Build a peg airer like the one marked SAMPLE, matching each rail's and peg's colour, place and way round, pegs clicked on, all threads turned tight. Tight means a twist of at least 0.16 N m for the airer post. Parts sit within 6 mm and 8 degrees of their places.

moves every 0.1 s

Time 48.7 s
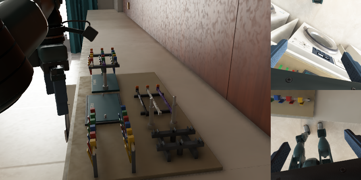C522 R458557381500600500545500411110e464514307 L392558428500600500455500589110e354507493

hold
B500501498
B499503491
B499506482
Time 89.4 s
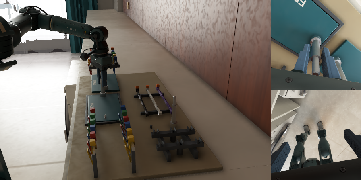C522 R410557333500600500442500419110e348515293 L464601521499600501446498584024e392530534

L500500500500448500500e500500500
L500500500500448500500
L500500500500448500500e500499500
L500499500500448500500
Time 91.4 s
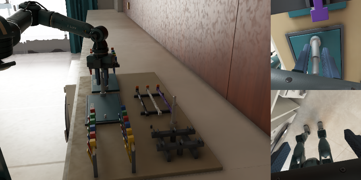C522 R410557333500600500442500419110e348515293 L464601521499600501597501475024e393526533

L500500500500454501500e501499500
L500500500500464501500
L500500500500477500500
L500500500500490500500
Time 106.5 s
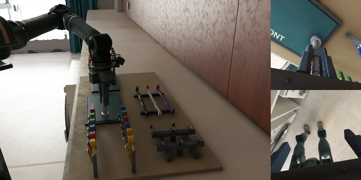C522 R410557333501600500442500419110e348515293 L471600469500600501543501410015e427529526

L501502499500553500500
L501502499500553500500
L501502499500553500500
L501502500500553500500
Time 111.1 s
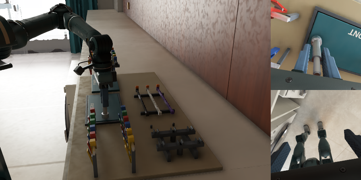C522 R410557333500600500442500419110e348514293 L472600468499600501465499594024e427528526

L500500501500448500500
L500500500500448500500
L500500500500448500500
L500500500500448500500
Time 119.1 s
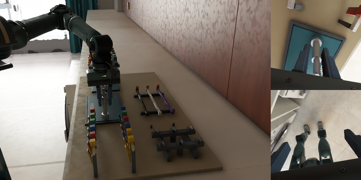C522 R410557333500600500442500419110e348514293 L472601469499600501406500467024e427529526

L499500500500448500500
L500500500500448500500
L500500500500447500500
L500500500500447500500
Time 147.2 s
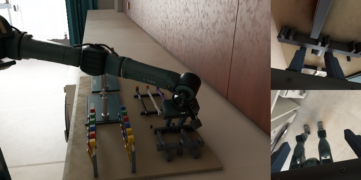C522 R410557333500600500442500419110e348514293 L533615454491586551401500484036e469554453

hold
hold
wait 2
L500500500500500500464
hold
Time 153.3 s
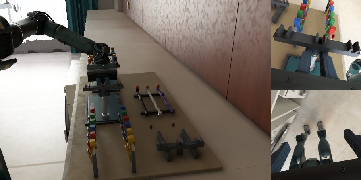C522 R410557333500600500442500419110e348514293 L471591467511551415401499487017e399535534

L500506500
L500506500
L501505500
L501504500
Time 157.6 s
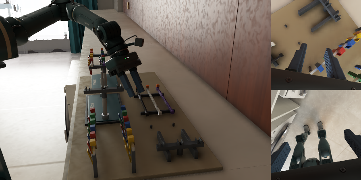C522 R410557333501600500442500419110e348514293 L501582447539586466435500424037e432519521

L516504486505487506500e534558488
L516505487505487507500
L518508486505485508500e536583463
L520508480505483510500e538567447
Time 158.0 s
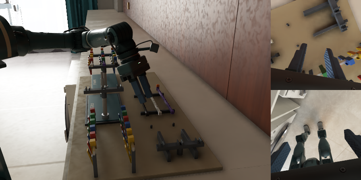C522 R410557334501600500442500419110e348514293 L510585440535592483456500410037e447550511

L521507475505482511500e537544438
L524508471505479514500e536525431
L527510467505476516500e534508425
L527509466504477516500e528491431
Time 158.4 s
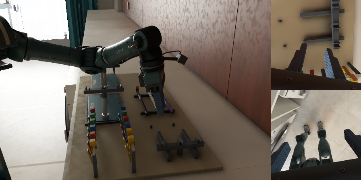C522 R410557333501600500442500419110e348514293 L521589427517599498487500401037e462562482

L525508469502479514500e520484439
L523508473501480512500
L518515478500486509500
L515523483500492504500
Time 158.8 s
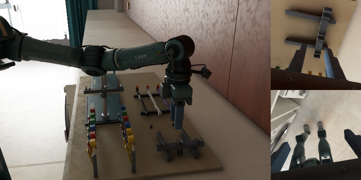C522 R410557333501600500442500419110e348514293 L529593417500600502511502401037e468556457

L510523490500497501500
L505517496
L502509500
hold
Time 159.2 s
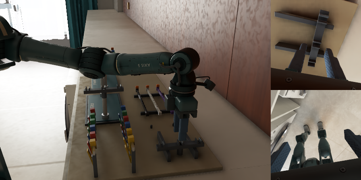C522 R410557333501600500442500419110e348514293 L531601415499600502514502401037e468556452

L501500500
hold
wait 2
L501507500
L501514500
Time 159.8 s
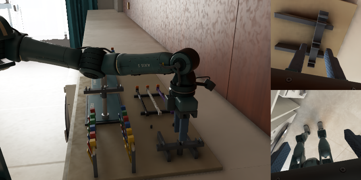C522 R410557333501600500442500419110e348514293 L531602414500600502514502401037e468556452

L501519500
L501519500
L500515500
L500510499
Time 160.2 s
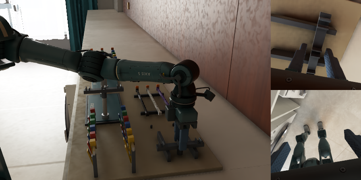C522 R410557333500600500442500419110e348514293 L532609415499600502513502401037e467559451

hold
L500502500
L500500500499499500463
hold
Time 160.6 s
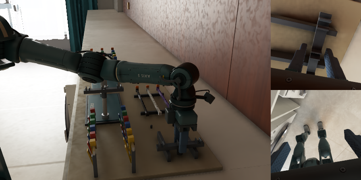C522 R410557333501600500442500419110e348514293 L532611414499600502514502401035e467559451

L500500500500500500500
hold
hold
hold
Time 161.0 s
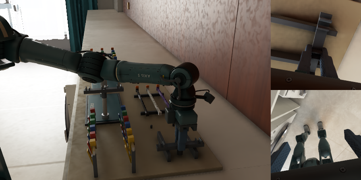C522 R410557333501600500442500419110e348514293 L532611414499600502514502401017e467559451

hold
hold
L499488502
L496476505
L490470516
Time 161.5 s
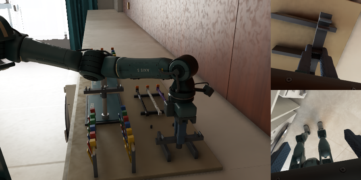C522 R410557333500600500442500419110e348514293 L530604416500600501514501401017e468558453

L482471529
L477475538500500500500
L474478542e491499555
L473480543e489488557
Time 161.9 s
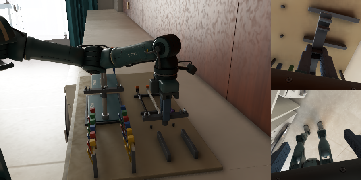C522 R410557333500600500442500419110e348514293 L521594432501600501514501401017e466559474

L472481544e485480558
L471481544e481480554
L471481543e478480549
L472481543e475480545
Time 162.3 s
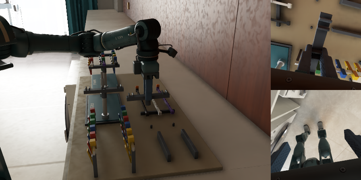C522 R410557333500600500442500419110e348514293 L508585450500600502514501401017e458551497

L473481543
L473481543
L472481544
L472482544
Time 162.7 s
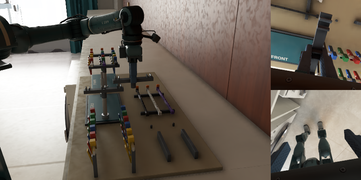C522 R410557333500600500442500419110e348514293 L497577469500600502514502401017e444539515

L472484543
L472488544500500500500
L471491545
L471493545
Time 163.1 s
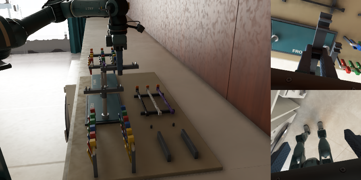C522 R410557333500600500442500419110e348514293 L486573486500600502514502401017e423522526

L471494545
L472494545500500500500
L472494546
L472495544e460500505
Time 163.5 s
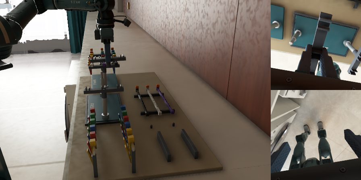C522 R410557333500600500442500419110e348514293 L472570508500600501514501401017e402513530

L474499541e464507505
L480509531
L488518519
L495519509
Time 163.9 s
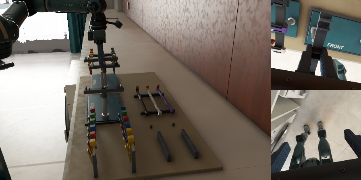C522 R410557333501600500442500419110e348514293 L464574520499600501514501401017e391516531

L499515504
L499508501
hold
hold
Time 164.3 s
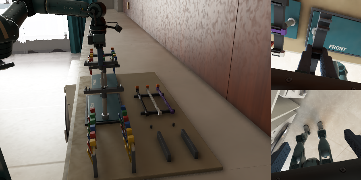C522 R410557333500600500442500419110e348514293 L464577520499600501514501401017e390516531

hold
L501501500
L500503501
L500505501500500501500
L500506501
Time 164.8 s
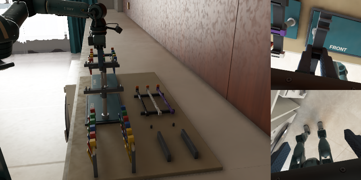C522 R410557333501600500442500419110e348514293 L464579520498600501514501401017e390516531

L500506500
L500505500
L500505500
L500506500
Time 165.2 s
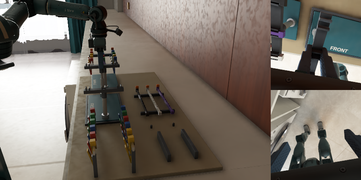C522 R410557333501600500442500419110e348514293 L464581521498600501514502401017e391517531

L500506500
L500505500
L500505500
L500506500
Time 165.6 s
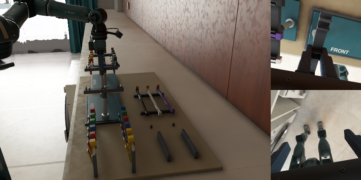C522 R410557333501600500442500419110e348514293 L464584521498600501514501401017e391517531

L500506500
L500505500
L500505500
L500506500
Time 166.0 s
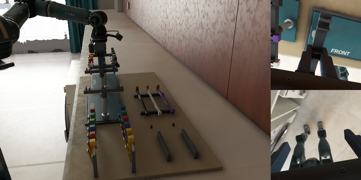C522 R410557333501600500442500419110e348514293 L464586521498600501514501401017e391517532

L500506500
L500505500e502505501
hold
hold
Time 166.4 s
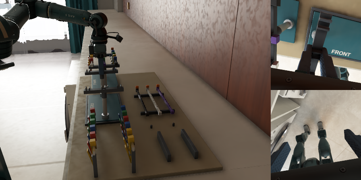C522 R410557333501600500442500419110e348514293 L464588521498600501514502401017e392518532

L500502500500499500519
hold
hold
L500500500
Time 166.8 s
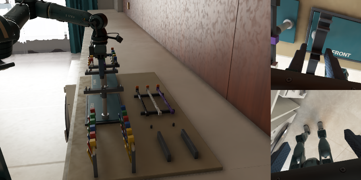C522 R410557333500600500442500419110e348514293 L464588520498600501515502401036e392519532

hold
hold
L502488500500500500491
L505477499500502500500
L516475496500510500500
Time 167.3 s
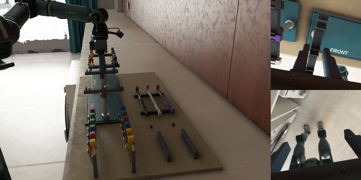C522 R410557333501600500442500419110e348514293 L465582520499600502512502401027e392517532

L529479492500519500500
L542490489500528500500
L549500488500535500500
L551509488500537500500e552520493
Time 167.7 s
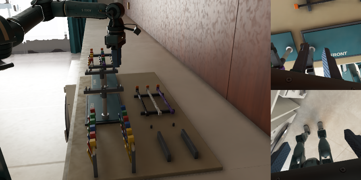C522 R410557333501600500442500419110e348514293 L484579516498600502468501405027e409521531

L550514488500536499500e549523490
L550516487500536499500
L549518488500535499500
L550518488500535499500
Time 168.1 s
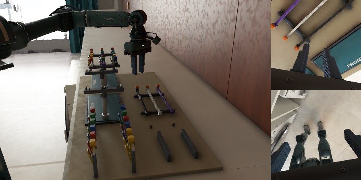C522 R410557333501600500442500419110e348514293 L505586510498600501424500435027e430531525

L551519488501536499500
L550520489501535498500
L547521489500533498500
L536525491501523499500
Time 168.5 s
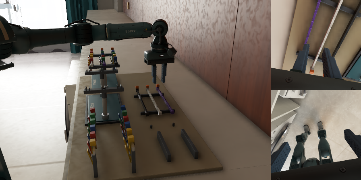C522 R410557333501600500442500419110e348514293 L526595505499600501402499479027e449543510

L523528494501512499500
L512523499501505499500
L505516501
hold
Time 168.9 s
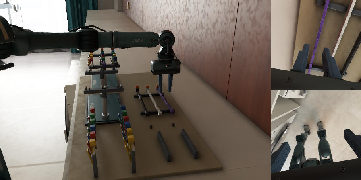C522 R410557333501600500442500419110e348514293 L530604504499600502401499486027e456547502

L501502500
hold
hold
L499508501
L498517502
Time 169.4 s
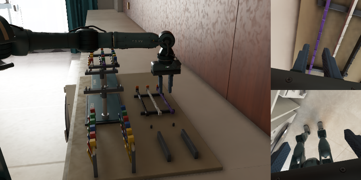C522 R410557333501600500442500419110e348514293 L530605504500600502401500486027e455548502

L499522502
L500522501
L500517500
L500511500
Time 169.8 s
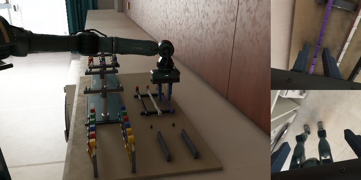C522 R410557333500600500442500419110e348514293 L530614505500600502401500486027e455551501

L500505500
hold
L500500500
L500500500500500500473
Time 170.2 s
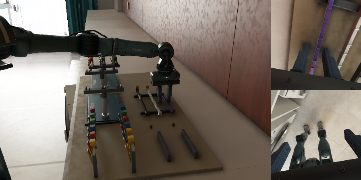C522 R410557333500600500442500419110e348514293 L530616505500600502401500486027e456551501

hold
hold
hold
hold
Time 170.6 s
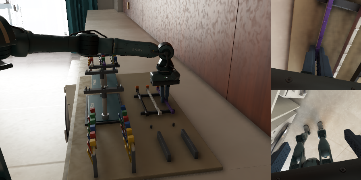C522 R410557333500600500442500419110e348514293 L530616505500600502401500486005e456551501

hold
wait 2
L498487499
L494474497
L482466493
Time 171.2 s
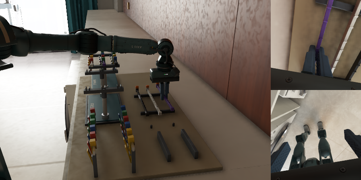C522 R410557333500600500442500419110e348514293 L529610504500600502401500486005e454549503

L470465487
L461467483
L456470480
L454471480
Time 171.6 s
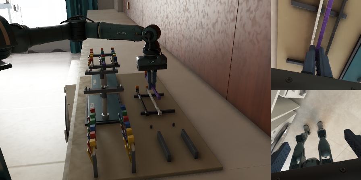C522 R410557333500600500442500419110e348514293 L514596497501600502401501486005e441538517

L454472480
L455472479500500501500e473483516
L455471479
L454471480
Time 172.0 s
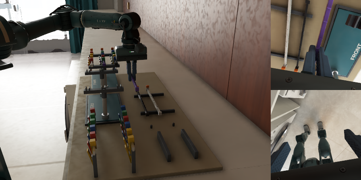C522 R410557333500600500442500419110e348514293 L494584489501600503401501486005e429529525

L454472480
L457473480
L461477482
L469491486
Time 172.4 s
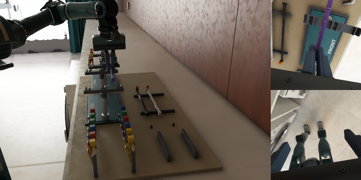C522 R410557333500600500442500419110e348514293 L478573481501600503401501486005e419524528

L478505490
L489512494
L496514497
L500510499
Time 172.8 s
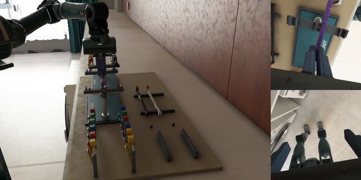C522 R410557333500600500442500419110e348514293 L470576477500600502401500486005e416523529

hold
hold
hold
L499501513
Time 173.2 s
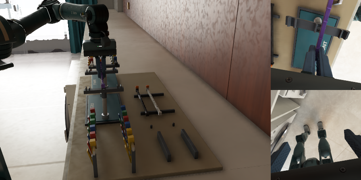C522 R410557333500600500442500419110e348514293 L470577478500600502401500486005e416523529

L498503527
L496504537
L496506539e472496505
L498510528
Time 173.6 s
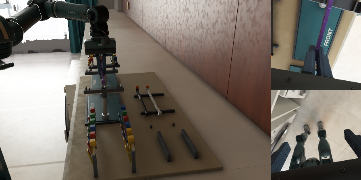C522 R410557333501600500442500419110e348514293 L468579493500600502401500486005e405520531

L499514514
L500514505
L500512501
L500511500
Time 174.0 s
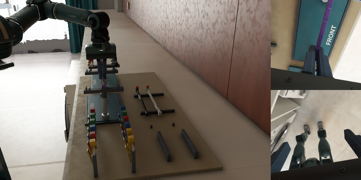C522 R410557333501600500442500419110e348514293 L468585495500600502401500486005e404520532

L500510500
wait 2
L501502500
hold
L500500500
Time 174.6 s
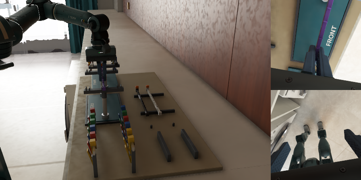C522 R410557333501600500442500419110e348514293 L468587495500600502401500486005e404520531

hold
hold
hold
L501500500500500500522
